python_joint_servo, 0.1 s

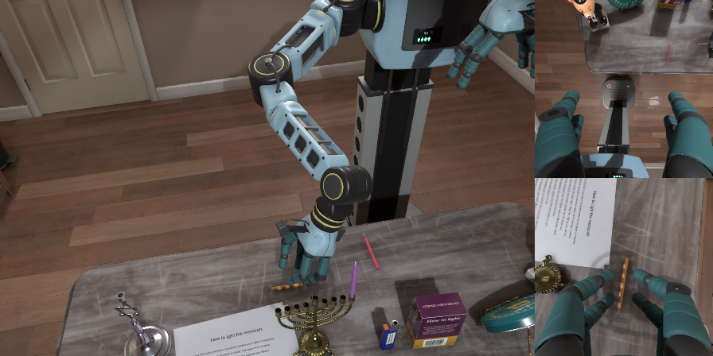R joints 70 53 -81 74 -126 86 15, 554 -453 907, 7 -44 -90, -98 -17 0, 24, tips 19 -20 131, 19 20 131, -19 20 131, -19 -20 131. L joints 128 -2 -100 65 -51 97 -24, 431 -66 1223, 0 0 -100, 0 -100 0, 112, tips 19 66 131, 19 -66 131, -19 -66 131, -19 66 131. Torso joints 736. Camera 1060 -533 1609, -75 6 -66, 14 99 -7
right.servo_j([1.219, 0.925, -1.413, 1.299, -2.194, 1.502, 0.255])
right.gripper.move(0.024)
right.move_thumb(0.019, -0.020, 0.131)
right.move_index(0.019, 0.020, 0.131)
right.move_middle(-0.019, 0.020, 0.131)
right.move_ring(-0.019, -0.020, 0.131)
left.servo_j([2.238, -0.029, -1.739, 1.140, -0.891, 1.694, -0.416])
left.gripper.move(0.112)
left.move_thumb(0.019, 0.066, 0.131)
left.move_index(0.019, -0.066, 0.131)
left.move_middle(-0.019, -0.066, 0.131)
left.move_ring(-0.019, 0.066, 0.131)
torso.move(0.736)

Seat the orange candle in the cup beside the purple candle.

right.servo_j([1.222, 0.817, -1.571, 1.367, -2.524, 1.664, 0.488])
right.gripper.move(0.023)
right.move_ring(-0.019, -0.021, 0.131)
left.servo_j([2.238, -0.031, -1.739, 1.139, -0.891, 1.693, -0.416])
